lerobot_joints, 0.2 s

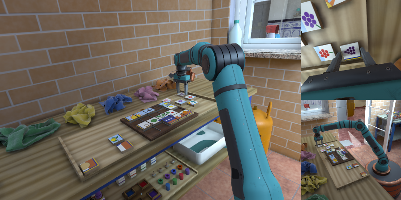R joints 28 30 72 0 78 55, 840 -415 39, -1 0 -100, 99 12 -1, 58. Camera -20 380 457, 79 -49 -37, -55 -83 -9
{"j1.pos": 28.0, "j2.pos": 29.6, "j3.pos": 72.0, "j4.pos": -0.1, "j5.pos": 78.4, "j6.pos": 55.3, "grip.pos": 53}

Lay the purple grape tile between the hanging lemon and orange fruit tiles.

{"j1.pos": 28.0, "j2.pos": 29.7, "j3.pos": 72.4, "j4.pos": -0.1, "j5.pos": 77.9, "j6.pos": 55.3, "grip.pos": 53}
